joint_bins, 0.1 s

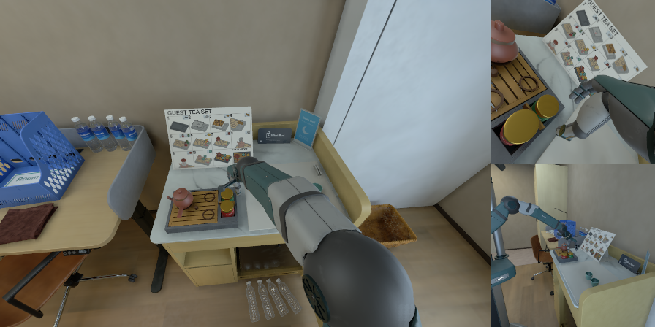R joints -79 37 84 21 -1, 173 665 113, 1 1 -100, 18 98 1, 62, tips 15 8 124, 24 85 125, 7 85 125. Torso joints 630. Base. Head 60 45. Camera -19 244 695, 35 62 -70, 87 -50 0

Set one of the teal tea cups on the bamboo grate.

135 127 131 125 128 164 128 128 128 128 128 128 128 128 128 128 128 128 128 128 128
